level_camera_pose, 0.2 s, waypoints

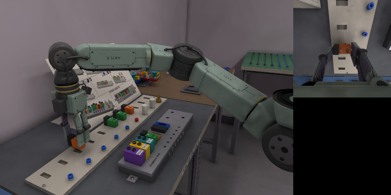R -224 358 570, 0 100 0, 89 0 -46, 51. Base. Camera 425, -1 38 93, 100 2 0
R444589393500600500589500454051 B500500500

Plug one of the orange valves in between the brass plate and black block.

R449582394500600500589500454042
